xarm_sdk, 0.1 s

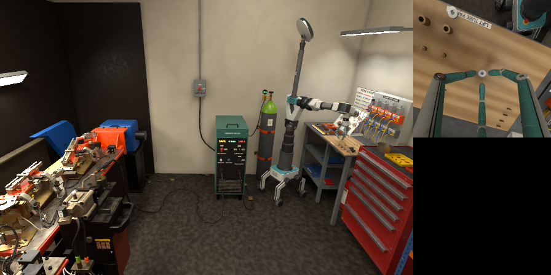R 314 -446 896, 0 0 -100, 62 79 0, 33, tips 0 -22 199, 21 12 199, -19 11 199. Base. Camera -2081 -1893 1830, 43 83 -36, 89 -46 0
arm.set_servo_cartesian([313.9, -445.7, 895.8, 179.9, 0.1, 141.9])
arm.set_gripper_position(160)
arm.move_thumb(0.0, -22.5, 199.1)
arm.move_index(20.7, 11.9, 198.7)
arm.move_middle(-19.4, 11.1, 198.9)
base.move(0.0, 0.0, 0.0)

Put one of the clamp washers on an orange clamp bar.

arm.set_servo_cartesian([313.7, -445.3, 874.1, 180.0, -0.2, 141.9])
arm.set_gripper_position(111)
arm.move_thumb(0.0, -19.7, 198.0)
arm.move_index(16.3, 9.5, 197.7)
arm.move_middle(-16.1, 9.4, 197.9)
base.move(-0.2, 0.0, 0.0)
